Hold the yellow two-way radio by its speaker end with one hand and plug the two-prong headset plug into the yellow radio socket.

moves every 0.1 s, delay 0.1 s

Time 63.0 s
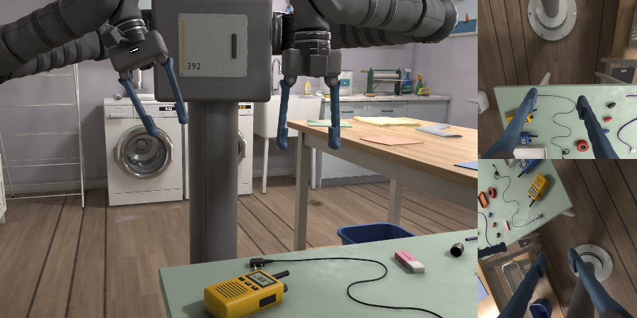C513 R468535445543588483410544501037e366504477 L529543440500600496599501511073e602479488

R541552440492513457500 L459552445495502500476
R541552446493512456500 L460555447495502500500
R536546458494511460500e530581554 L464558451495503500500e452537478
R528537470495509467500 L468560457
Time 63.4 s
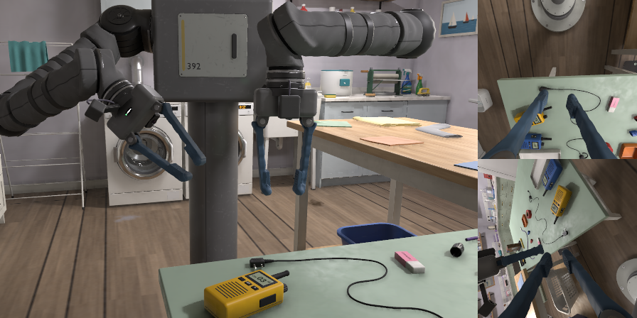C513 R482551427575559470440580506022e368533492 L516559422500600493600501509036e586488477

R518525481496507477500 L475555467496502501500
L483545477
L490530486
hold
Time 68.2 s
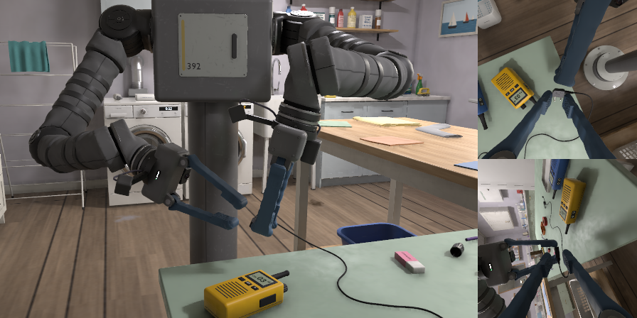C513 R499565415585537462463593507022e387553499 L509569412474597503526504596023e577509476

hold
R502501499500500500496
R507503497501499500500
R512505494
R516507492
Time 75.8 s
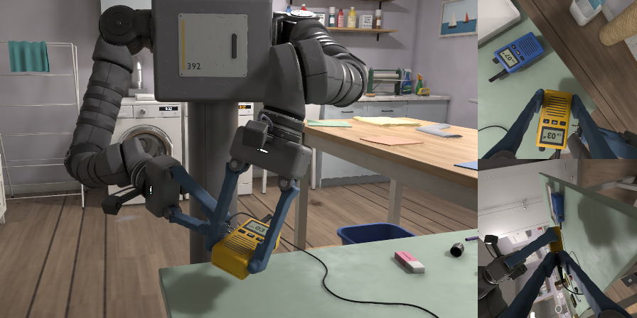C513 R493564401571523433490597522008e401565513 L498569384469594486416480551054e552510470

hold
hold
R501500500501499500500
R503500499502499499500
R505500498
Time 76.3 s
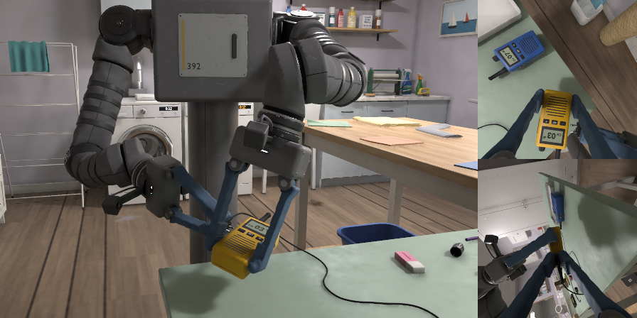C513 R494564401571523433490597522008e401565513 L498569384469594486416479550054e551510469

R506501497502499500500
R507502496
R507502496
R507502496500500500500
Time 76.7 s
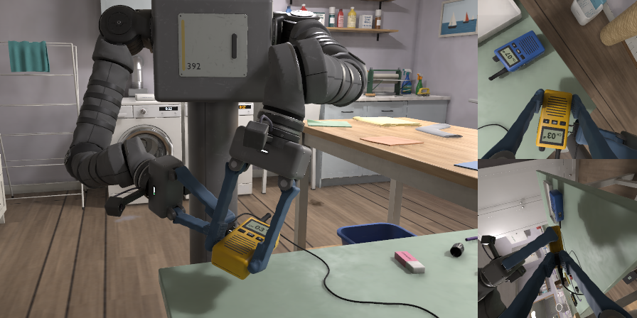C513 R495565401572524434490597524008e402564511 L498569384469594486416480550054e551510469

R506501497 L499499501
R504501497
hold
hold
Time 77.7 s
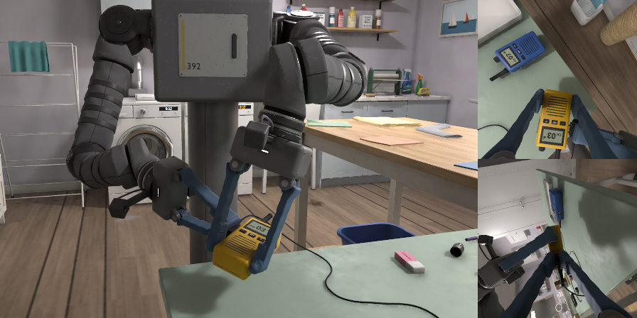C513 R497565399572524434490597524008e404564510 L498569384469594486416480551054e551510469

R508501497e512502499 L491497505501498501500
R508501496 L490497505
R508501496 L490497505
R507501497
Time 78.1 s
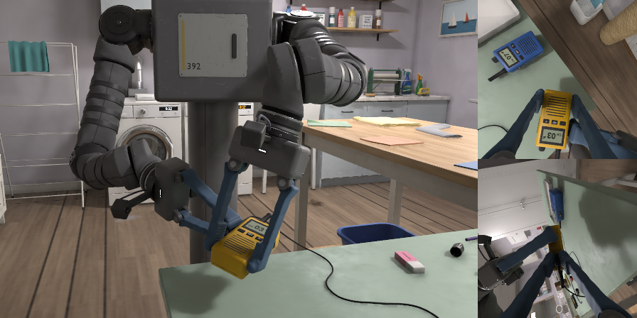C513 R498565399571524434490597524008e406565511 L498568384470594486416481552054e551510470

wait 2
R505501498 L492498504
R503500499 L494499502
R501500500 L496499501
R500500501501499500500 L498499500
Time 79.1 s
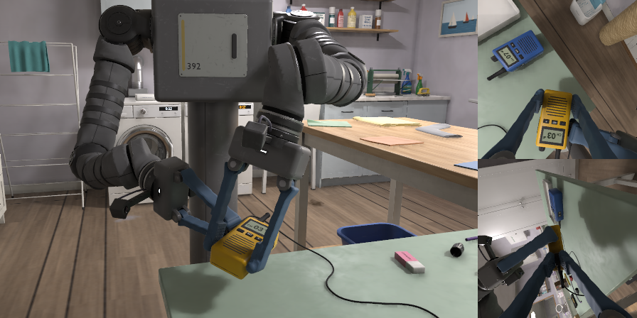C513 R498565399571524434490596524008e405565510 L498569384468594487416479550054e551510469

hold
R500500500
hold
hold
L501500499
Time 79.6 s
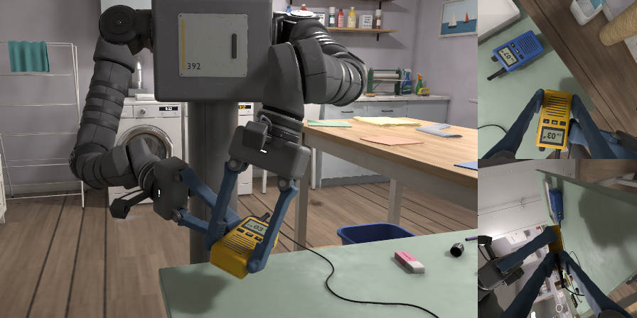C513 R498565399572524434490597524008e405565510 L498569384469594487416479550054e551510469

R500500500
hold
hold
hold
hold
R500500501500500500520
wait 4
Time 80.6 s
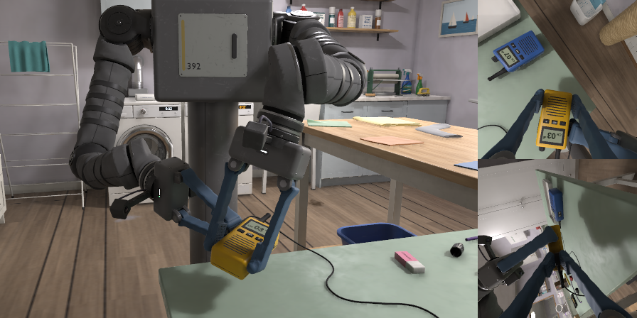C513 R498565399571524434490597524015e406565510 L498569384469594486416479551054e551510469

hold
R496498503
R491496509
R482490518500500500512 L501501500498500499500
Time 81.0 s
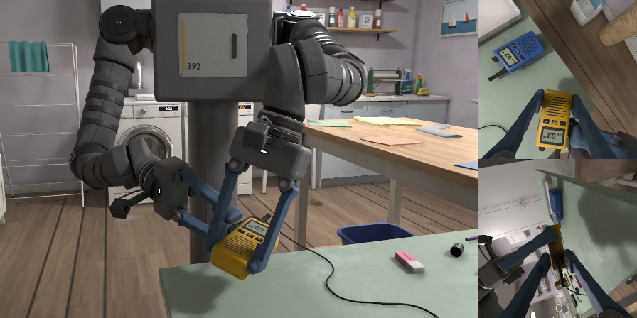C513 R497565400572524434490596524028e405565510 L498569384469594486416479551054e551510469

R472484528 L502504500494500497500
R465476536 L504512500488501495500
R462471539 L505522501482501493500e532524515
R466471536 L505530501482501493500e532522515
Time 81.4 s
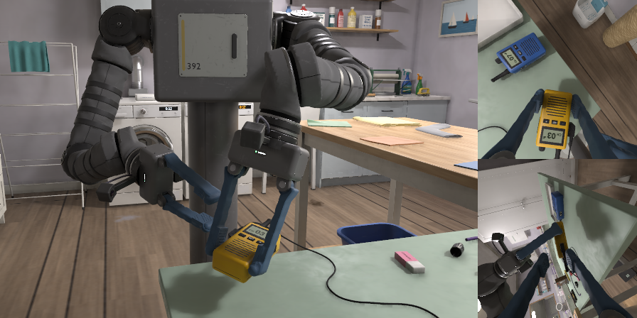C513 R488560408571524434490596524040e398566516 L499571384472594479416487552054e554512471

R474476529 L504531502485501494500e524517513
R483483520 L502526502e513512509
L501518502496501498500
R496496504
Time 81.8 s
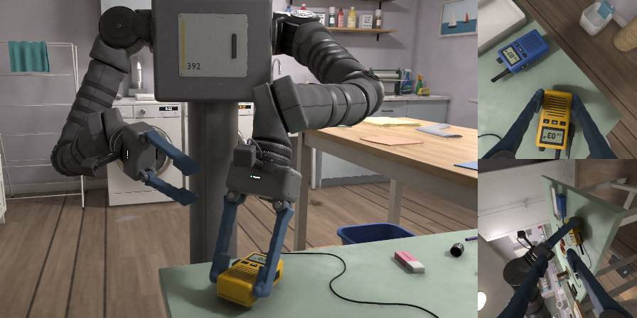C513 R480552417571524434490596524040e388565524 L500580384478591465416500554054e562519475

hold
R499500500 L500501500
hold
hold
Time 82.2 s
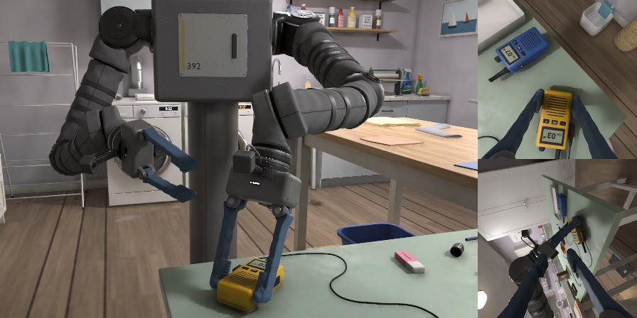C513 R479552418571524434490596524040e387564524 L500582384478591464416501554054e562520476

hold
L500500500500500500522
hold
hold
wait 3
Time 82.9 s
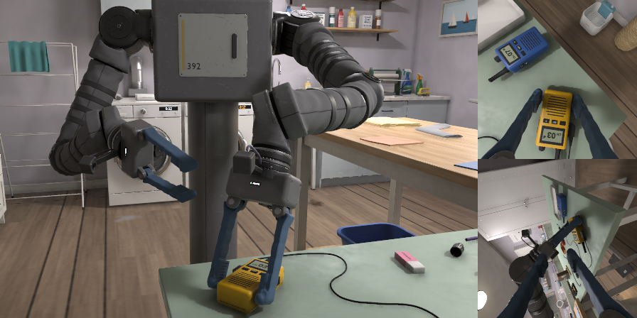C513 R479552418572524434490596524040e387564524 L500582384478591464416501554074e562520476

L500499500
L500493500
L500484501
L500469504
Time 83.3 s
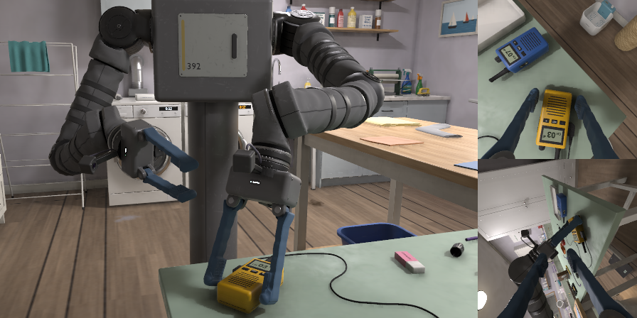C513 R479552418572524434490596524040e387564524 L500581384478591464416501554076e562519475

L500457508
L499448514
L499448519
L499456518
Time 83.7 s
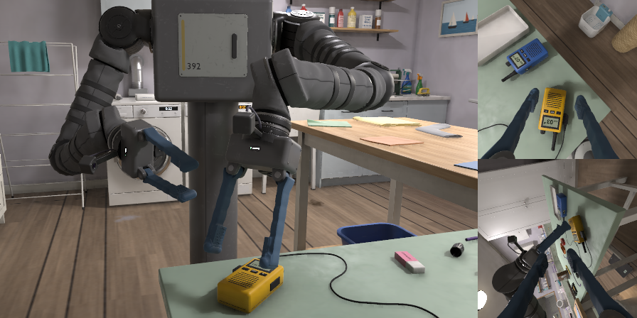C513 R479552418572524434490596524040e387564524 L500567387478591464416501554076e567514474

L499467515
L500481509
hold
hold
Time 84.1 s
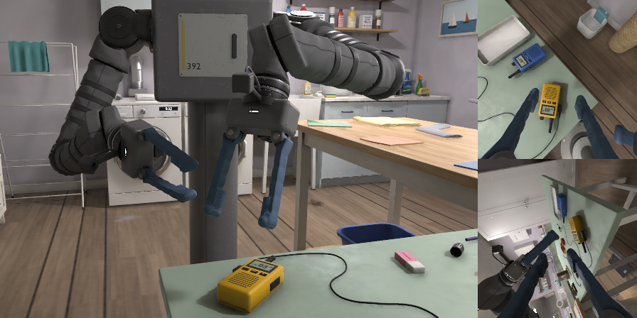C513 R479552418572524434490596524040e387564524 L499557391478591464416501554076e571508474

hold
L500500500
hold
hold
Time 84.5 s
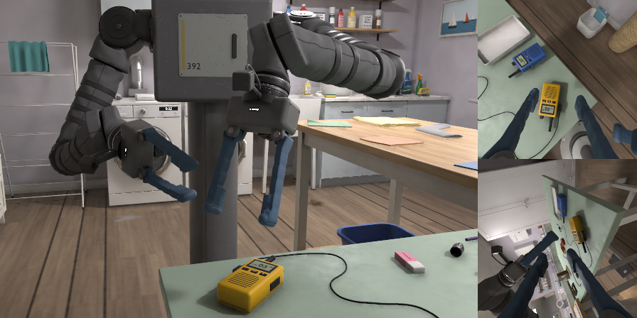C513 R479552418572524434490596524040e387564524 L499557392478591464416501554076e572508474

hold
hold
hold
hold
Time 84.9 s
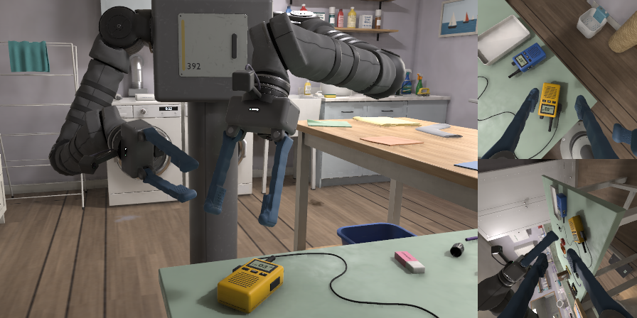C513 R479552418572524434490596524040e387564524 L499557392478591464416501554076e572508474

done
